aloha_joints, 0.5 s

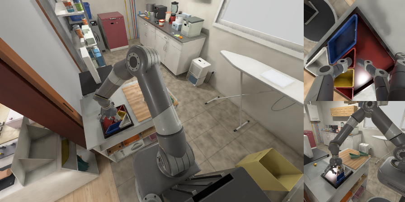R joints 1 43 37 109 -47 47 -6, 513 253 47, -2 3 -100, 64 76 2, 12, tips 0 -19 176, 30 117 163, 0 17 178, -30 119 162. Torso joints 792. Base. Camera 10 127 815, 57 -24 -78, -39 -92 0
[0.019, 0.749, 0.637, 1.898, -0.828, 0.812, -0.109, 0.08, 0.000, -0.019, 0.176, 0.030, 0.117, 0.163, 0.000, 0.017, 0.178, -0.030, 0.119, 0.162, 0.792, 0.000, 0.000, 0.000]

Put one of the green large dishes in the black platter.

[0.085, 0.666, 0.676, 1.903, -0.796, 0.891, -0.214, 0.08, 0.000, -0.019, 0.176, 0.030, 0.124, 0.157, 0.000, 0.017, 0.178, -0.030, 0.125, 0.157, 0.792, 0.000, 0.000, 0.000]
